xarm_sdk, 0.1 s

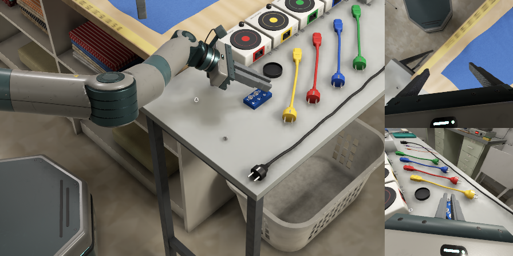R 852 -164 49, 83 -8 -55, -10 -100 0, 11. L 550 162 129, 0 0 -100, 0 100 0, 128. Camera 546 -1374 1235, 6 67 -74, 99 -13 -4
right.set_servo_cartesian([851.6, -163.6, 48.7, 179.7, -56.7, -5.4])
right.set_gripper_position(76)
left.set_servo_cartesian([550.4, 161.8, 128.9, 179.9, -0.1, -179.9])
left.set_gripper_position(850)

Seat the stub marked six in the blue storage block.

right.set_servo_cartesian([853.1, -163.1, 46.4, 180.3, -58.0, -5.1])
right.set_gripper_position(3)
left.set_servo_cartesian([550.3, 162.0, 128.9, 179.9, -0.1, -179.9])
